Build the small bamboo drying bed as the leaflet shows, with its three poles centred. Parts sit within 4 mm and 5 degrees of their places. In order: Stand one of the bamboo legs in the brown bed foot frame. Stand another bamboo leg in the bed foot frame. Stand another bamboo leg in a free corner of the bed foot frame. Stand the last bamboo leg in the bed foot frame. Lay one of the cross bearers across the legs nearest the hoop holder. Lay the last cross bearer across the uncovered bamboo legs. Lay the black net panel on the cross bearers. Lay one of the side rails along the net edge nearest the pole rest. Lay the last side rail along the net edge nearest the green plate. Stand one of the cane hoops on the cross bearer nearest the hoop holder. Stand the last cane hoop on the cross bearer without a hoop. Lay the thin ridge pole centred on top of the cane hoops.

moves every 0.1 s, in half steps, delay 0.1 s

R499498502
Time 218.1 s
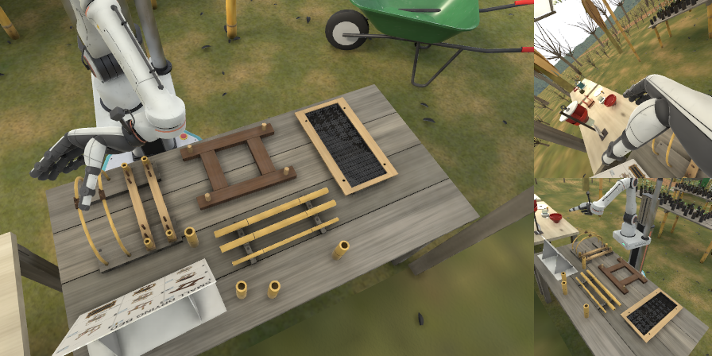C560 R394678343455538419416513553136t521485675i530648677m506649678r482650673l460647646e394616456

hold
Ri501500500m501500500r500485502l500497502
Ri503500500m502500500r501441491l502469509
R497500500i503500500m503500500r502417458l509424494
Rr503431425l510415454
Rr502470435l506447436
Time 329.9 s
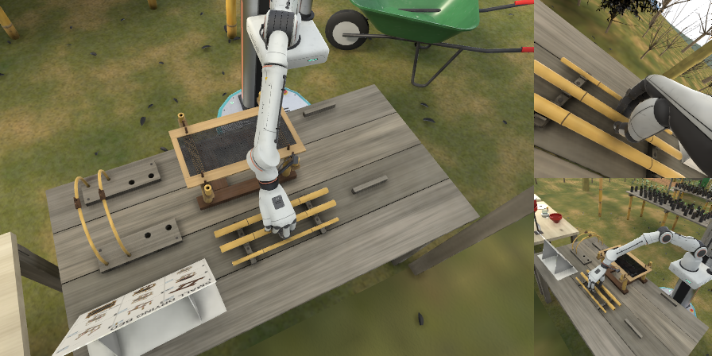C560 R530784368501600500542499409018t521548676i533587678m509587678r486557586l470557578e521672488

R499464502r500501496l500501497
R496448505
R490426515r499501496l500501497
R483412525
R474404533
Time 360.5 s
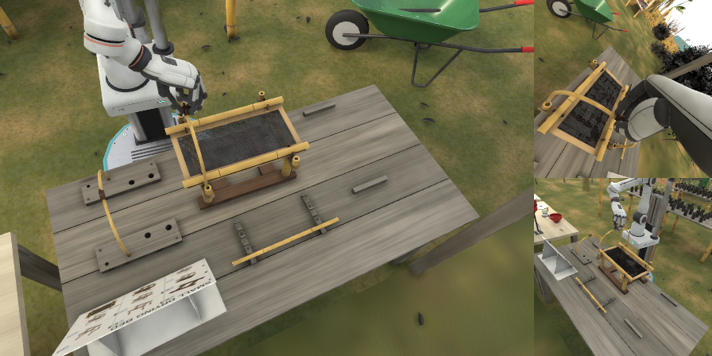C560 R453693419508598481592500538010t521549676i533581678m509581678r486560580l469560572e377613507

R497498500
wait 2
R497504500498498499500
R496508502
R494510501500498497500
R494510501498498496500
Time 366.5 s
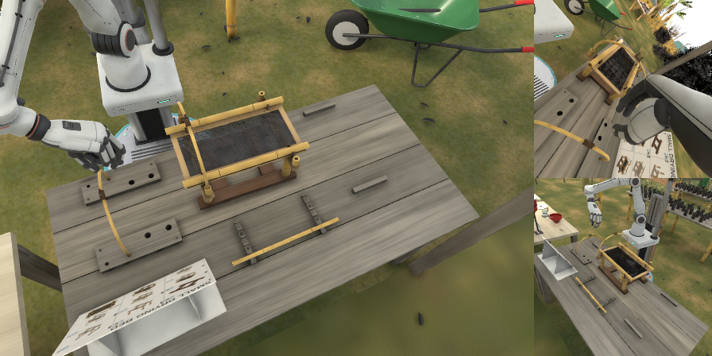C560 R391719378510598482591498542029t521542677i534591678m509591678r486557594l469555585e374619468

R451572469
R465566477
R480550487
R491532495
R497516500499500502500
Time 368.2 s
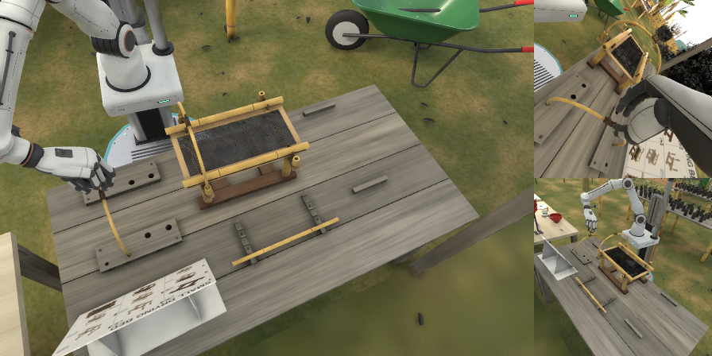C560 R384735374509598482591499542029t521542677i534591678m509591678r486557594l469555585e370625457

R500532503502500501500
R502538501t500502500i500498500m500498500
R502536501t501504499i500499500m500498499r500500499l501500499
R500532503t500502500i500499500m500497500r500501500l501500500
R500522503t500504500i500496500m500495500r500500501
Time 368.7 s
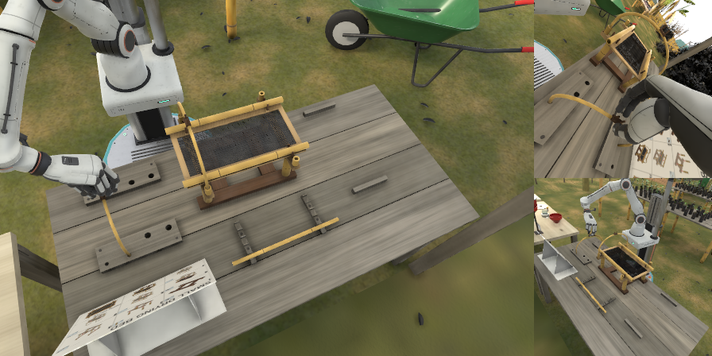C560 R384745374509598483591499542024t521544676i534590678m509589678r486557593l470555584e369628453

R500514503r500500501
R500506503t500504500i500495500m500495500
Rt500504500i500495500m500495500
R499498502t500504500i500495500m500495500
Rt500499500i500495500m500499500
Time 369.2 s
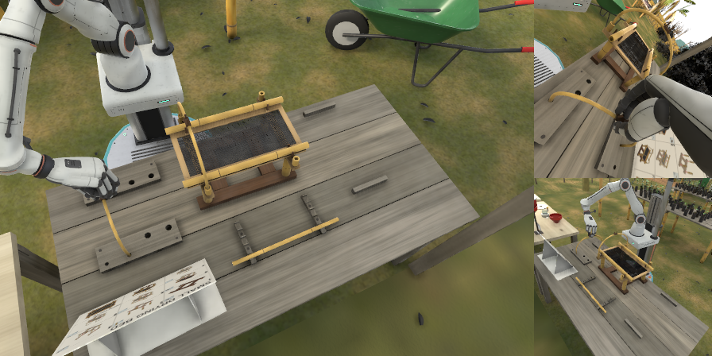C560 R384747374509598482591499542014t521548677i534583678m509583679r486557594l470555585e369628452

Rt500505498i500498499m500497498r500500499
Rt501515496i499495498m500493497r500501496l500501497
R500498503t502525492i498491496m499489495r500500496l501500496
R500490503t503527491i498489496m499488495r500500496l501501496
R500480503i498488496m499487494r500500496l501501496
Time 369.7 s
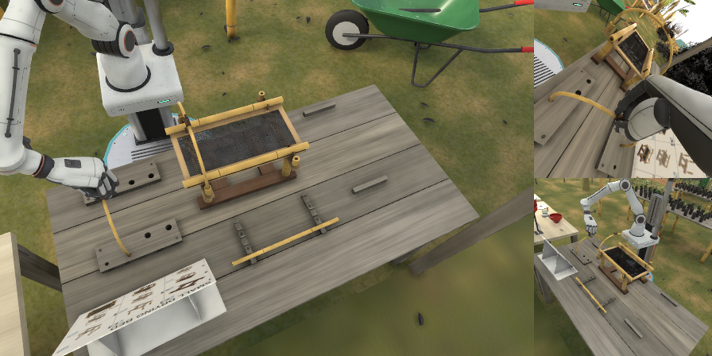C560 R384745374509598482591499542010t521550676i534582678m509582678r486557589l470556580e369628453

R499470502r500500496
R499458502r500501496l500501497
R503434502r500501496l500501497
R506414505
R513404510r499501496l500501497
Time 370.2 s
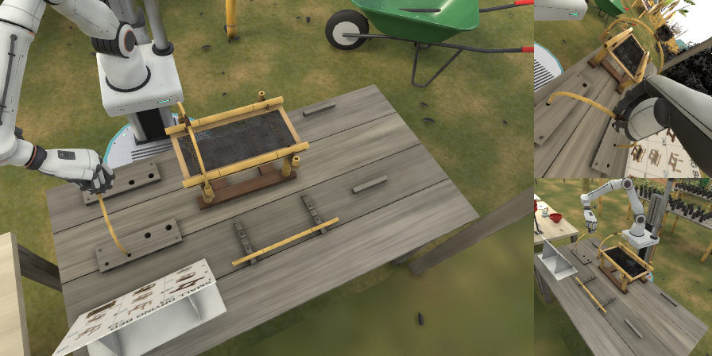C560 R385729374509598482591500542010t522550676i534582678m509582678r486558584l470558575e370624459

R519398515
R526398518
R535398523r500502498l500501498
R545408528
R549410531500502500500
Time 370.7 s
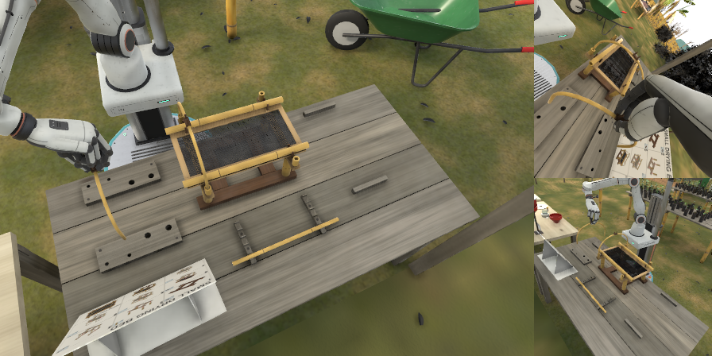C560 R393704379508598482591500542010t522550676i534582678m509582678r486560580l469559572e375618472

R556416536
R563422540
R567426541
R571430543
R575436547
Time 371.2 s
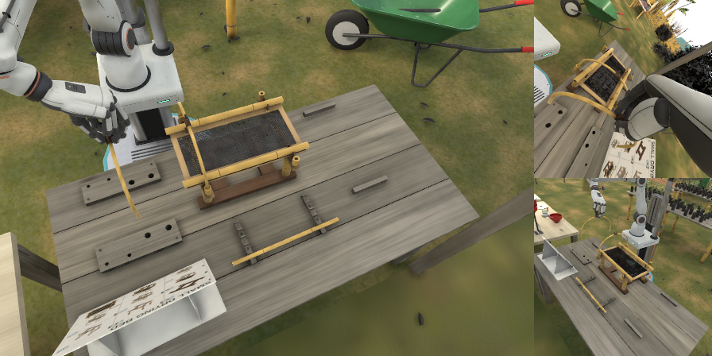C560 R413681390507598481591501541010t522550676i534582678m509582678r486560580l469560572e379614486

R578442549
R581450549
R584454551
R586458553501502496500
R584464551
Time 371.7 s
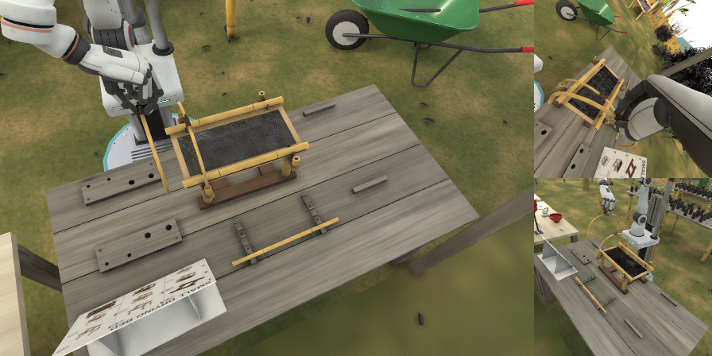C560 R436668404507598481592501540010t522550676i534582678m509582678r486560580l469560572e380613497

R587470551
R592474552
R592480555
R590484553
R592490552
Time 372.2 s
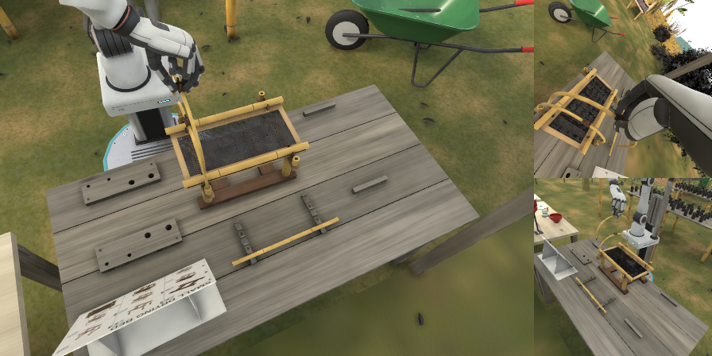C560 R459663416507598481592501540010t522550676i534582678m509582678r486560580l469560572e379613501

R593496553
R593504553
R592510552500502497500
R591516549
R590522548
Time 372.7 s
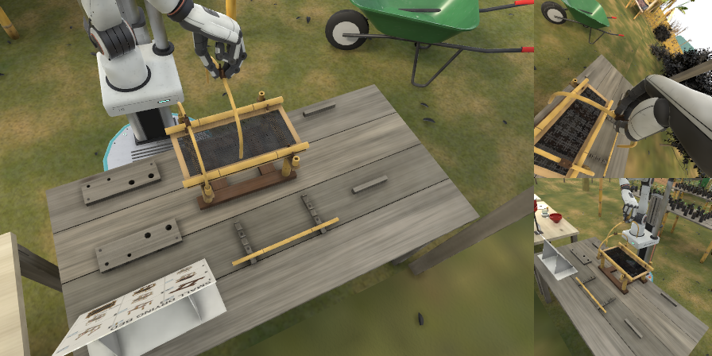C560 R487665432506598481592502539010t522550676i534582678m509582678r486560580l469560572e381613499

R591530549501500496500
R587536548
R582544544
R583552543
R579560539
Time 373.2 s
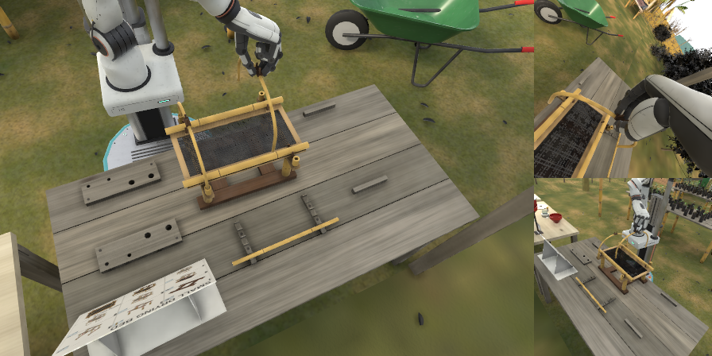C560 R509675443506598482592501539010t522550676i534582678m509582678r486560580l469560572e390614494

R572566534
R557564527i497487495r499501499
R547558522
R532544515
R520530511
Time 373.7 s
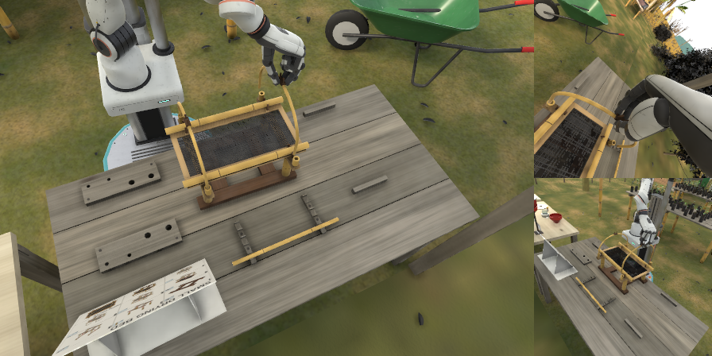C560 R525691450507598481592501539010t522550676i534582678m509582678r485561579l469560572e400616491

R508516503
R500504500
hold
hold
hold
hold
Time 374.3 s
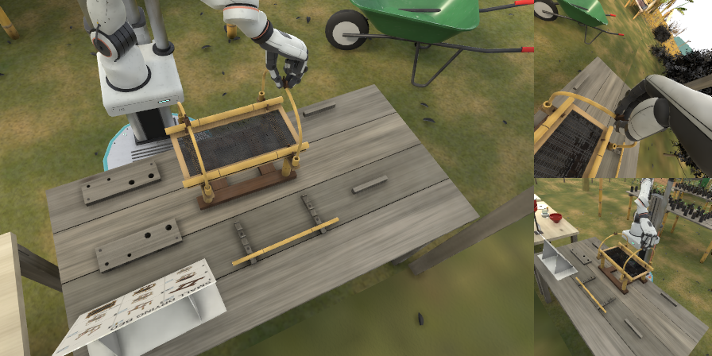C560 R526693451508598481592500539010t522550676i534582678m509582678r485561579l469560572e400616491

R496498499
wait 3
R496500499
R496504499
R494508498501500498500
R494510498
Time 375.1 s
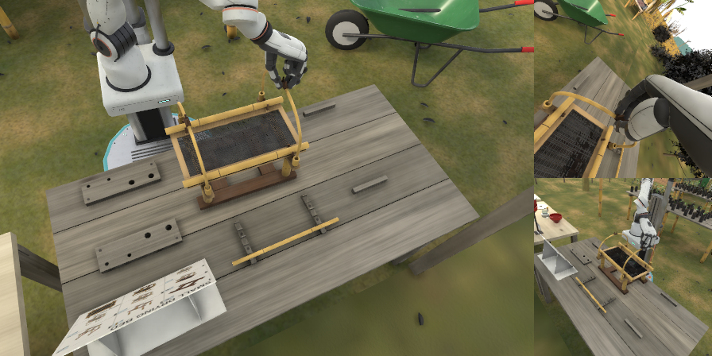C560 R525695450508598482592500539010t522550676i534582678m509582678r485561579l469560572e400616491

R494508498501500498500
R496508499
R496508499
R497510500
R497510500
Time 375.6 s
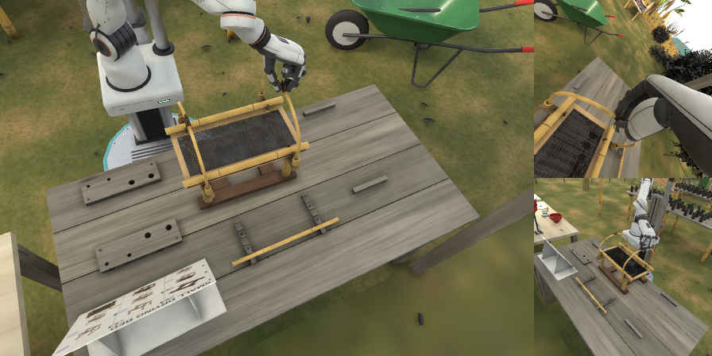C560 R525697450509598482592499539010t522550676i534582678m509582678r485561579l469560572e400616490

R496510502
R497508500
R497508500
R497510500
R497510500
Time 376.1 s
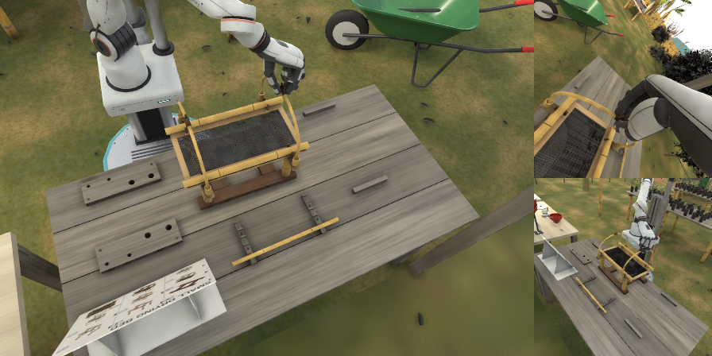C560 R525700450509598482592499539010t522550676i534582678m509582678r485561579l469560572e400616490

R497510500
R497510500
R497510500
R497508500
R497508500
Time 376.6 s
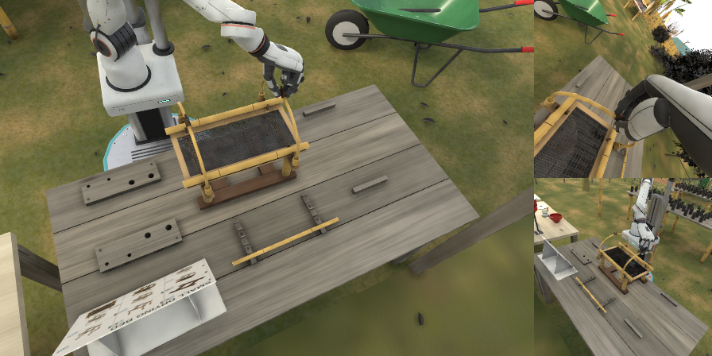C560 R525704450509598482592499539010t522550676i534582678m509582678r485561579l469560572e401616490

R497508500
R497510500
R497508500
hold
R497498500
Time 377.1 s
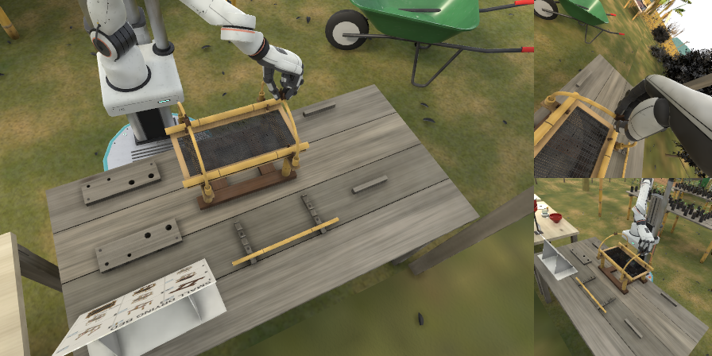C560 R525706450509598482592499539010t521550676i534581678m509582678r485561579l469560572e401616490

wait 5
R499498502t501516495i499493497m500493497
R499496502t500503500i500499500m500499500
Rt500499500i500501500m500501500
Rt500499500i500501500m500501500
Rt500498499i500502499m500502499
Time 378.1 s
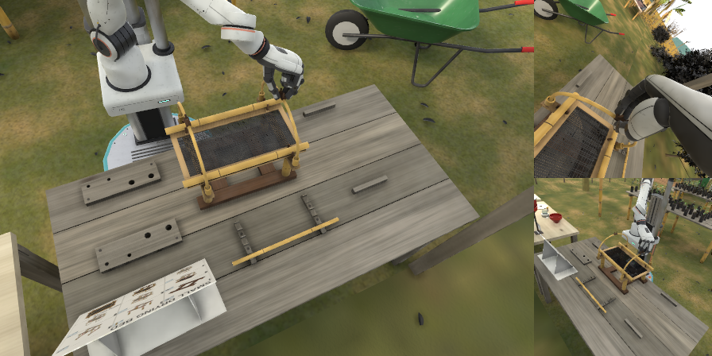C560 R525705450509598482592499539014t521548677i534583678m509583678r485561579l469560572e401616490

Rt500498500i500502500m500502500
Rt500493499i500507500m500508499r500498503l501498503
Rt500494500m500507500r500499505l500498505
Rt500496500i500505500r501496507l501497508
R497496500t500501500i500501500m500500501r500498508
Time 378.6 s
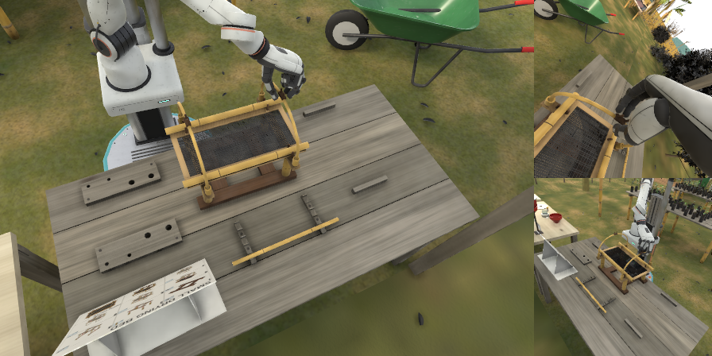C560 R525705450509598482592499539028t521541676i534590678m509591678r486558585l469557577e401616490

R497482500m500499500r500499506l500500504
R497464500r500501505l501500502
R496450499500500497500r500500503l501499503
R496446499501500496500r500500503l501499503
R496456492501502493500
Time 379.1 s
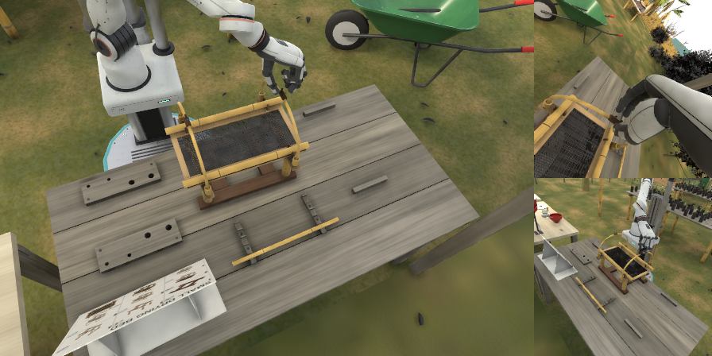C560 R525696450510598482592497539026t521543676i534590678m509590678r486557593l470555583e399616491

R501466480499504492500
R500480467499508492500
R502490453500512490500
R504510434503518490500
R507528417506522489500
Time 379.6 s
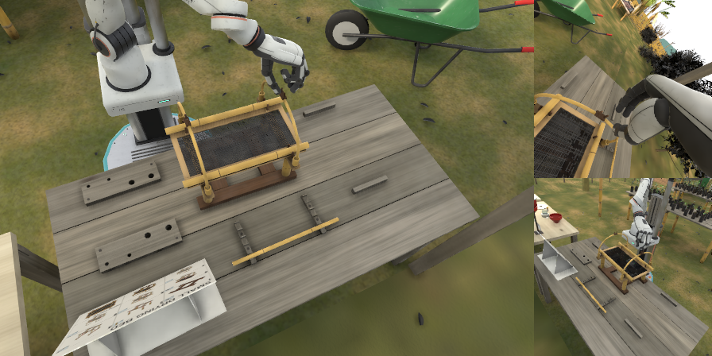C560 R526692439517597482595489530026t521543676i534590678m509590678r486557594l470556584e398616490

R509546408507526491500
R509554408507530491500
R509558411506530489500
R509562415506530489500
R510566416507532491500
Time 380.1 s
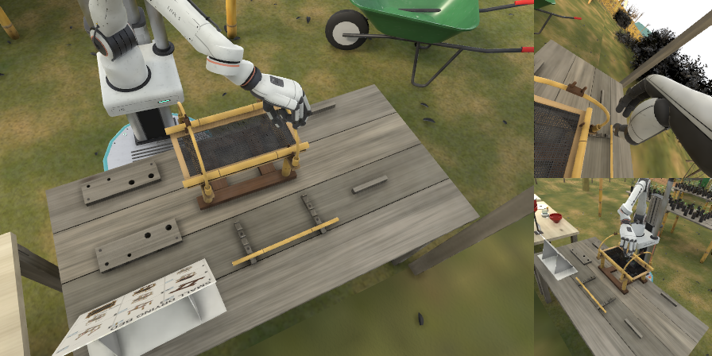C560 R529707413521597485598479502026t521543676i534590678m509590678r486557594l470556584e406620480

R509566418505532491500
R509570418505534491500
R508570422503536492500
R510572423505536494500
R510570426503536492500
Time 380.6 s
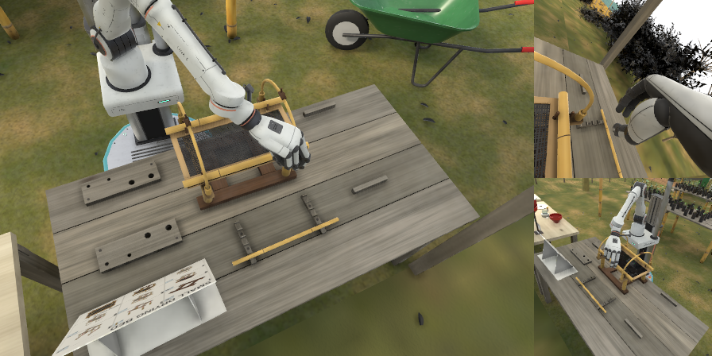C560 R532729389522596485590474466026t521543676i534590678m509590678r486557594l470556584e416628468

R508574425502538494500
R510574426504538495500
R512570433502536497500
R512570433502536497500
R514566437502536497500
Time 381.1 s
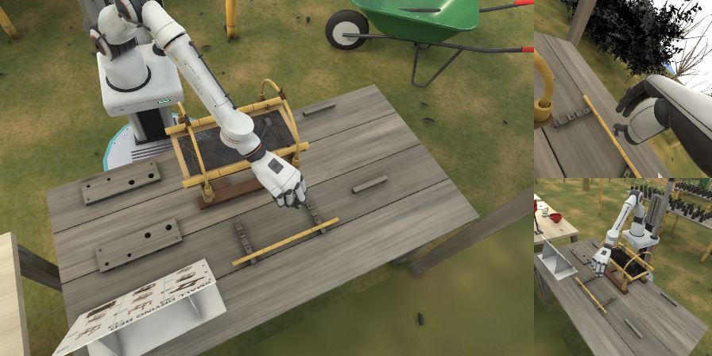C560 R534751369519596482572474436026t521543676i534590678m509590678r486557594l470556584e427641458

R514568437501538498500
R516568441502538501500
R514568447502538501500
R511564460503532502500
R510556472503526502500
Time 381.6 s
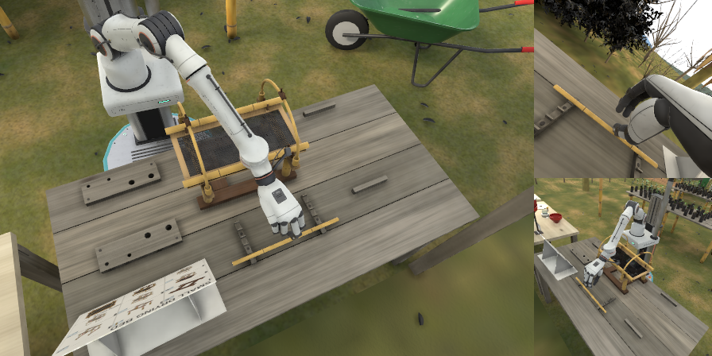C560 R535769356512598482550478416026t521543676i534590678m509590678r486557594l470556584e439660451

R506538482500520503500
R503524492499512502500
R503508500499506502500
hold
R502496501
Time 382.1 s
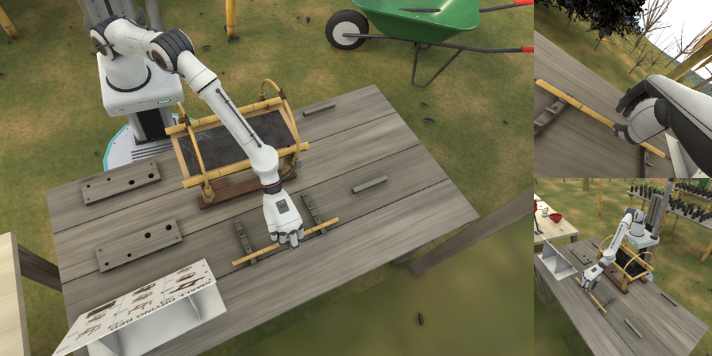C560 R536776354508598482541480411026t521543676i534590678m509590678r486557594l470556584e443668450

hold
R499498502
R499506502
R499514502501500498500
R499522502
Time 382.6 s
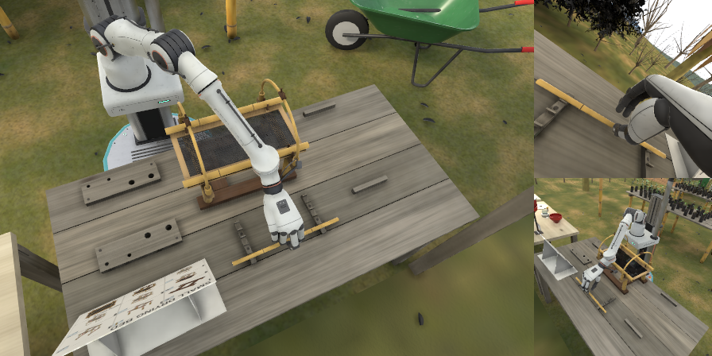C560 R537778353509598482541480411026t521543676i534590678m509590678r486557594l470556584e443669449

R497528500t500502500i500499500m500498500
R499528502
R499524502498500499500t501507498i499497499m500496498r500500497l500500498
R499516502t500503500i500497500m500496500r500499500l500500501
R497510500i500497501m500496501r500500501
